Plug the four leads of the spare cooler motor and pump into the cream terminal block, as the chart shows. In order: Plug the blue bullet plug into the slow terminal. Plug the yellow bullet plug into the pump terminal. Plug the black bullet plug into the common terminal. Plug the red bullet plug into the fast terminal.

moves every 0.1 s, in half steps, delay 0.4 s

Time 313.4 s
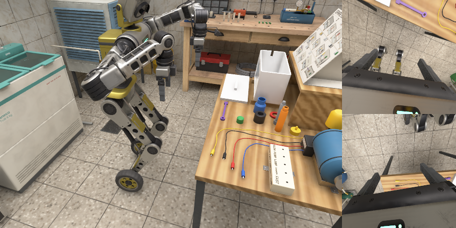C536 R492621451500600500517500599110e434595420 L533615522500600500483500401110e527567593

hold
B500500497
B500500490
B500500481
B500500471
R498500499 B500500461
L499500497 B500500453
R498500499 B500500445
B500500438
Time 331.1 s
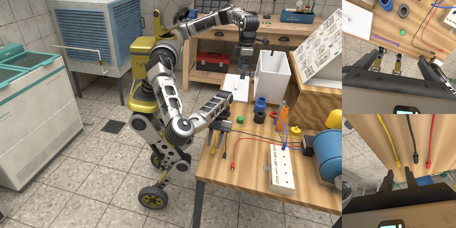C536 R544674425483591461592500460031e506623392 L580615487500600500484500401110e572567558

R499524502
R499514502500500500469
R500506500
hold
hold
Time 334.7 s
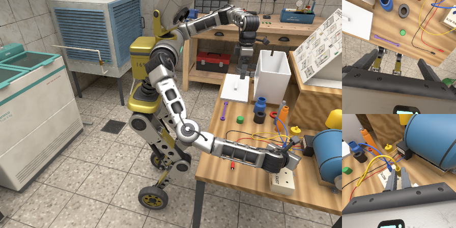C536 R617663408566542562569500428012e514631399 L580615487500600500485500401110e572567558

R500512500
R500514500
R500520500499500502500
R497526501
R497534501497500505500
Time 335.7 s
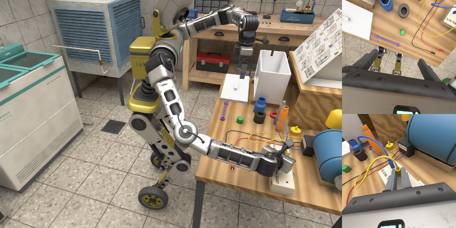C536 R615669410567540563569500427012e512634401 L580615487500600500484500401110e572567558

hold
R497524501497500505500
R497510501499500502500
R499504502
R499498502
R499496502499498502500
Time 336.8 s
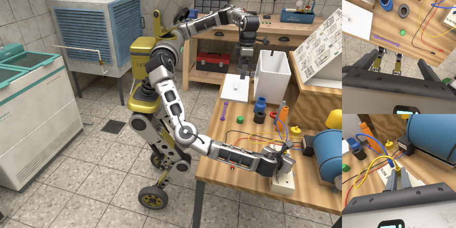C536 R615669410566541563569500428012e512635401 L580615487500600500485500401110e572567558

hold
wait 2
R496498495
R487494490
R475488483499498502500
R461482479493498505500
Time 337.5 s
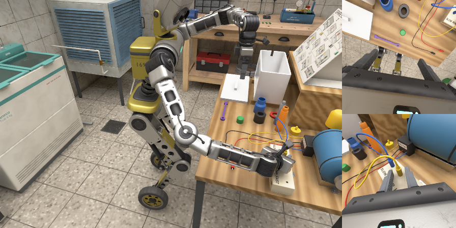C536 R615670410566541563569500428031e512635401 L580615487500600500484500401110e572567558

R442478480479494513500
R426476487464490523500
R416478497455488529500
R410482507451486532500
R407486517451486532500
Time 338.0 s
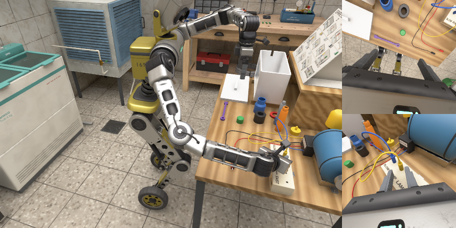C536 R608667406564545562570498428031e507632397 L580615487500600500484500401110e572567558

R406490526451486532500
R409498532451484532500
R414504533453484533500
R421512532451486532500
R430522533451486532500
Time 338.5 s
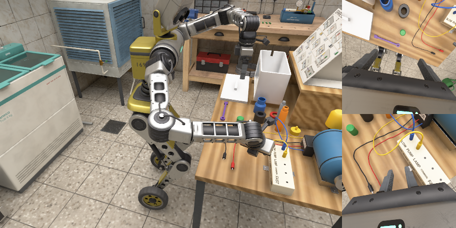C536 R584662408540583539579490440031e491612386 L580615487500600500485500401110e572567558

R442532531450486533500
R456536523450486533500
R472538516451486532500
R484534511455488529500e576548533
R493526505467492520500e558522524
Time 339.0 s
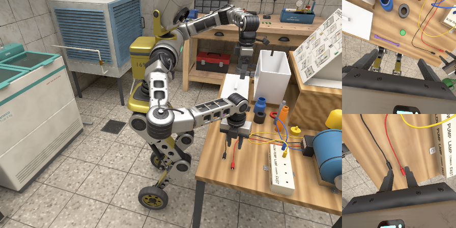C536 R562665416509600499589491456031e490608385 L580615487500600500484500401110e572567558

R497516501481494512500e533510515
Re513502505
R500502500497500501500
hold
hold
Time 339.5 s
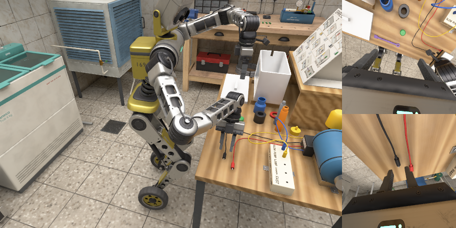C536 R556673419488592462594499467031e508621392 L580615487500600500484500401110e572567558

R502518501502500501500
R500536500e503496499
R500540500
R500532500
R499524502
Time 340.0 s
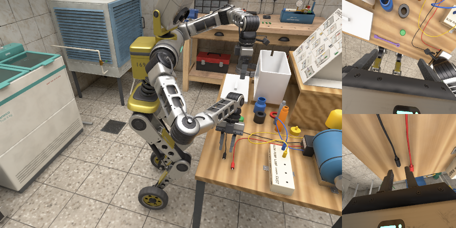C536 R556674419487590460595500468031e510622393 L580615487500600500484500401110e572567558

R500514500500500500469
R500506500
hold
hold
hold
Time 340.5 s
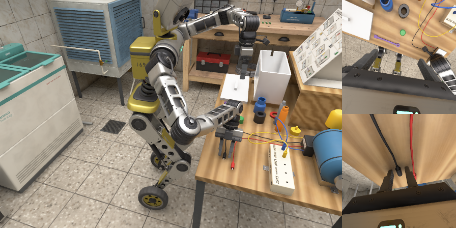C536 R556683419486591460595500467031e511623394 L580615487500600500484500401110e572567559

R500496500
R503484499504502498500
R507466495513506489500
R513450489523510481500
R526440480534514474500
R542436469542516469500
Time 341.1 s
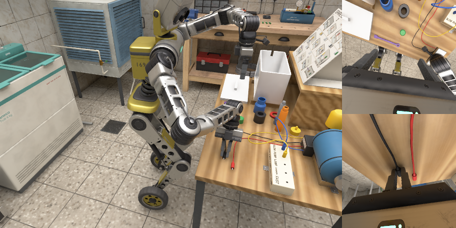C536 R556682420486591460595500467012e511623394 L580616487500600500484500401110e572567559

R558438457543518467500
R570446448544520465500
R580456443544518465500
R587464439542518464500
R590474437542518464500
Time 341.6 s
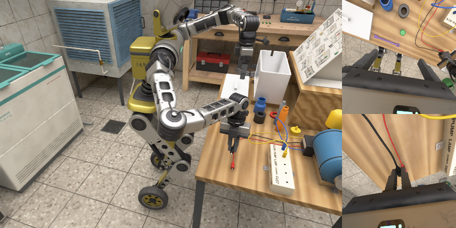C536 R564668414504599488589491455012e499612387 L580615487500600500484500401110e572567558

R590484437542520464500
R587496442544520465500
R584506452543518467500
R575516463541518466500
R564524475541518466500
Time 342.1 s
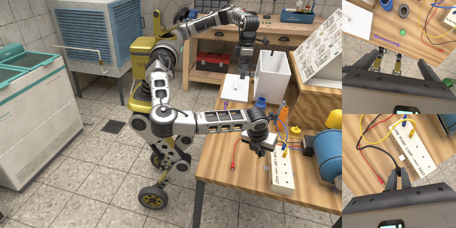C536 R586657398537590524575486435012e493607385 L580615487500600500484500401110e572567559

R545526487540518468500
R530524497537516473500
R516518500525510482500
R510512503512504491500
R502506504
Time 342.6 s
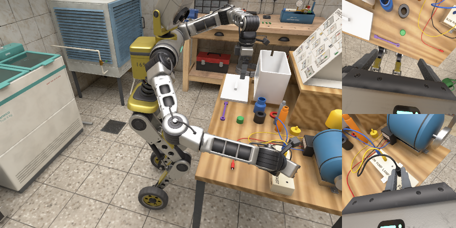C536 R606660386568558545558494419012e503618390 L580615487500600500484500401110e572567559

R501502503
hold
hold
R494506510501500498500
R489512519503500495500
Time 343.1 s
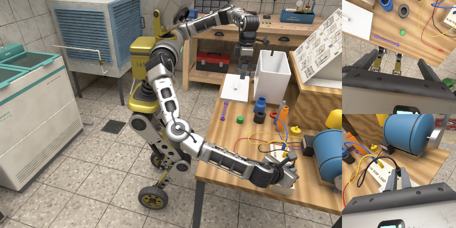C536 R610663386577542548552500415012e505627394 L580615487500600500485500401110e572567559

R491512516
R497512505
R500512500
R500516500
R500518500499500502500
R497524501498500503500
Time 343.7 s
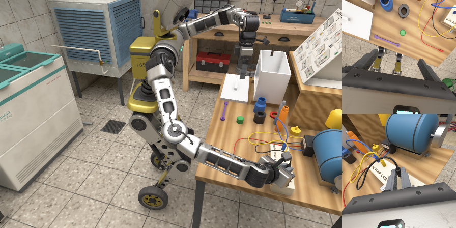C536 R608665389578540548552500415012e502628394 L580615487500600500484500401110e572567558

R497532501497500505500
R496540500
R496534500
hold
R496532500495500509500
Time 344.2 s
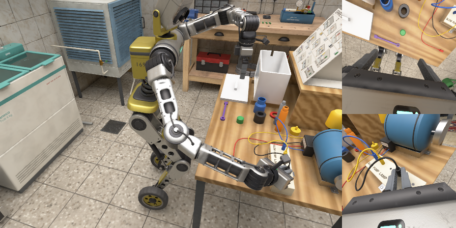C536 R608669389578540548552500415012e503630395 L580615487500600500484500401110e572567558

hold
hold
R496534500
hold
R496522500497500505500
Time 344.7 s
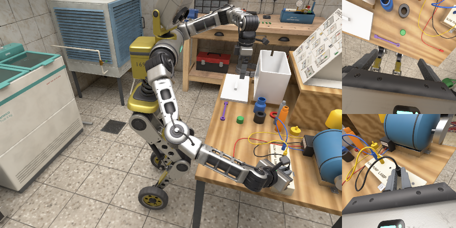C536 R608669389578539548552500415012e504631396 L580615488500600500484500401110e572567559

R497510501501500503500
R499502502
R499498502
R499496502
hold
hold
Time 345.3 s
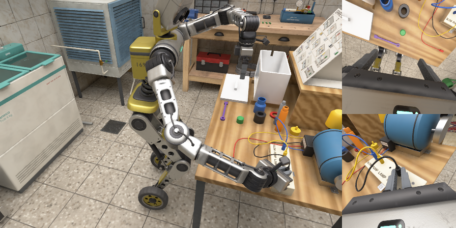C536 R608670389579539548552500415012e504631396 L580616487500600500485500401110e572567559

R499498502
R499502502500498500518
hold
hold
hold
R499500497
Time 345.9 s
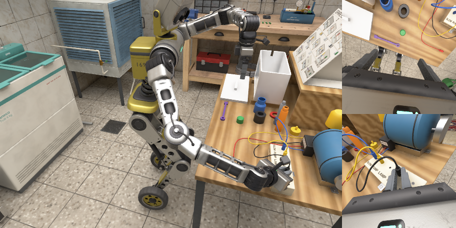C536 R608670389578540548552500415012e503630395 L580615487500600500484500401110e572567558

R496498495
R488494493
R472488488497500501500
R459484487493498505500
R445478491479490516500
R436476499466484526500
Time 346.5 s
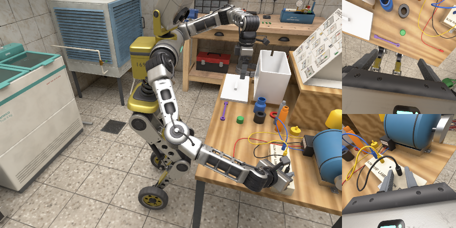C536 R608670388578540548553500415030e504630395 L580615487500600500484500401110e572567558

R427478510457480533500
R425480521454480535500
R427484529454478535500
R430490536454478535500
R433498539453478537500
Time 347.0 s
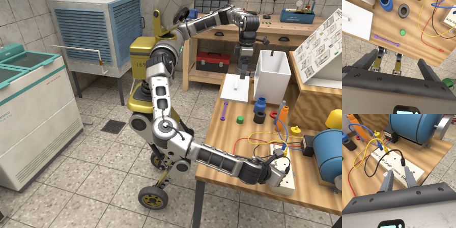C536 R596665386569556546558494419030e492619388 L580615487500600500484500401110e572567558

R438504542453478537500
R446512540454480535500
R453522537454480535500
R462532533451478536500
R470536527451478536500
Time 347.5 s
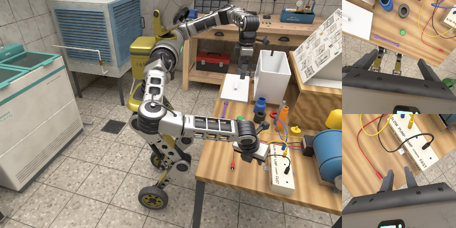C536 R576662395537590523577485438030e484602384 L580615487500600500485500401110e572567558

R481538517454480535500
R488534509457482533500
R495526504468486523500
R499516502480492514500
R498508499
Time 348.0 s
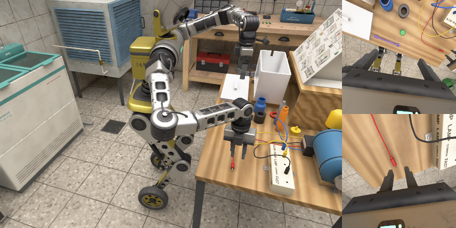C536 R564668404503599484592490461030e495613387 L580615487500600500484500401110e572567558

hold
hold
hold
R499518502
R499536502
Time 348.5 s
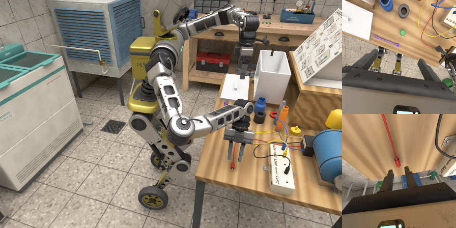C536 R563674406489591459596500472030e506622392 L580615487500600500484500401110e572567558

R500540500
R500534500
R500524500
R500514500500500500470
hold
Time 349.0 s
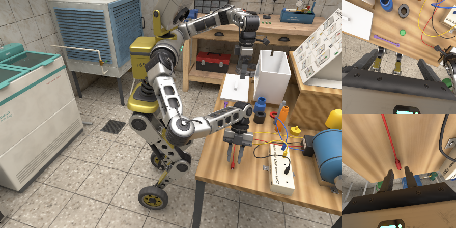C536 R562678406488591459596500472030e506623392 L580615487500600500484500401110e572567558

hold
hold
hold
R501496498
R503484499504502498500
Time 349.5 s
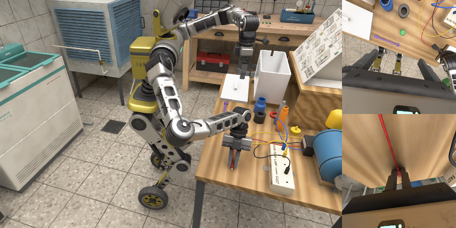C536 R562683406488591459596500472013e506625393 L580615487500600500484500401110e572567559

R505464496513508489500
R510450492523514481500
R520442482532518473500
R533436471540520468500
R547438460544522465500
R557446455543522463500
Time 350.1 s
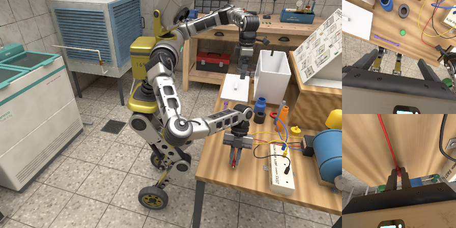C536 R563678405492594466595497468012e504623392 L580615487500600500485500401110e572567559

R565456448543522463500
R570462444542522464500
R573474443542522464500
R574486446542522464500
R572496449542524464500
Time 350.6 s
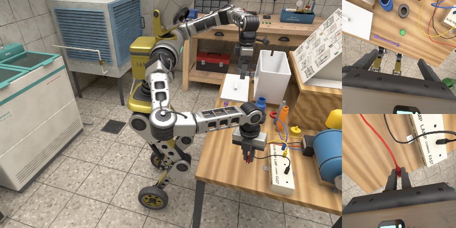C536 R575662395520598502583484447012e493610386 L580615487500600500484500401110e572567559

R568504454540524463500
R562514465540522463500
R554522476542522464500
R540524487540522468500
R529522494535520472500
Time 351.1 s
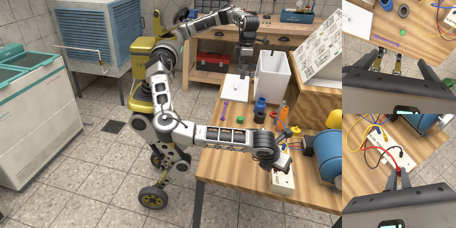C536 R594657380554579530563486424012e496614387 L580615487500600500484500401110e572567559

R516516500523512481500
R508512502511506490500
hold
hold
hold
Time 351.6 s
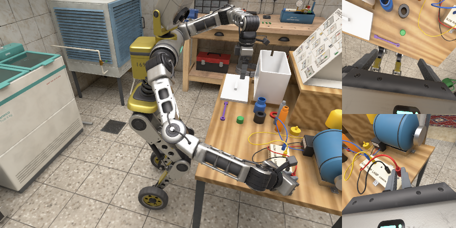C536 R606662375580545539545499410012e502627393 L580615487500600500484500401110e572567559

R496506511
R492510521
R493512517
R497512505
R500514500
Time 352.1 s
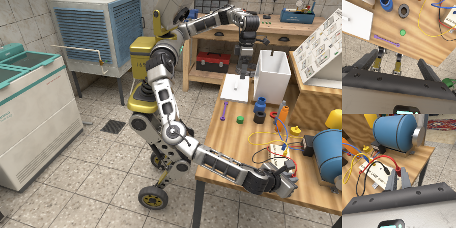C536 R606663376582542539543500410012e503630395 L580615487500600500485500401110e572567559

R500514500
R500518500
R497526501498500503500
R497534501499500506500
R496540500498498508500
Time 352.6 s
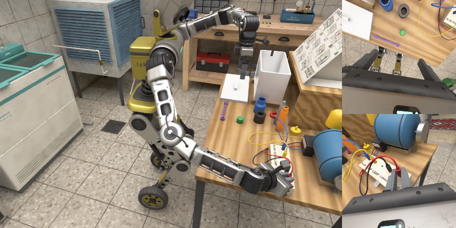C536 R605667378582542539543500410012e500632395 L580615487500600500484500401110e572567558

R496538500
hold
hold
R496534500
hold
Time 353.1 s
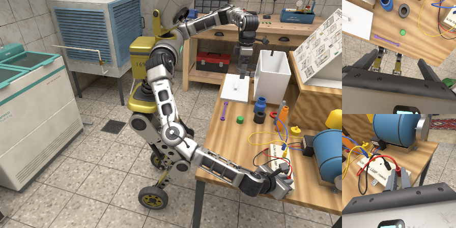C536 R605669378582542539544500410012e502633396 L580615488500600500484500401110e572567559

R497524501499502506500
R499510502499502502500
R499502502499500502500
R501498503
R501496503
hold
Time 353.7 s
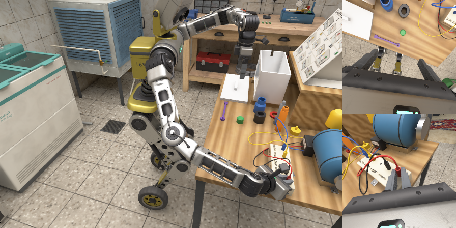C536 R605669378582541539543500410012e502633396 L580615488500600500484500401110e572567559

hold
R501498503
R501502503501498498519
hold
R500500500500500500500
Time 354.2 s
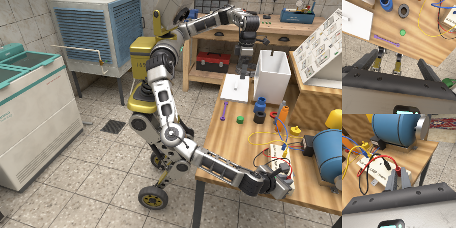C536 R605669378582543539543500410012e501633396 L580615487500600500484500401110e572567558

hold
R498500499
R487498495
R473492487
R453480477
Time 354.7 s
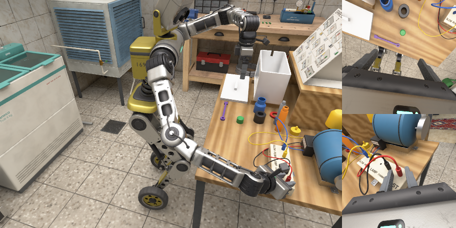C536 R605669378582542539543500410031e501633396 L580615487500600500485500401110e572567559

R441466470500500500540
R436450467500500500540
R438438471500500500540
R443422474500500500539
R451414476
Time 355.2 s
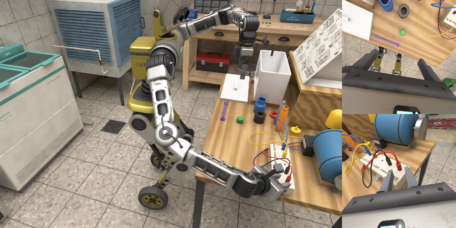C536 R598666375582542539543500410032e496631394 L580615487500600500484500401110e572567558

R465426484
R477450491
R489474496
hold
hold
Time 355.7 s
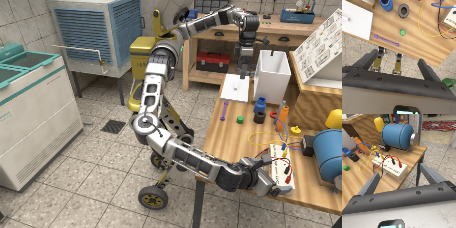C536 R582647367582542538543499410110e480617388 L580615487500600500484500401110e572567558

hold
hold
hold
hold
hold
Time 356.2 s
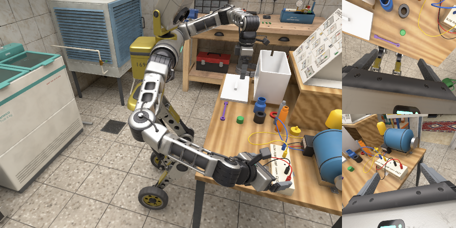C536 R580642367582542539543500410110e477612387 L580615487500600500485500401110e572567559

hold
hold
hold
hold
hold
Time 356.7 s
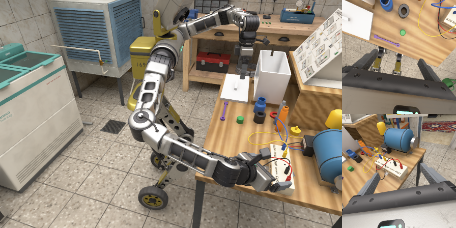C536 R580642366582542539543500410110e477612387 L580615487500600500484500401110e572567558

done
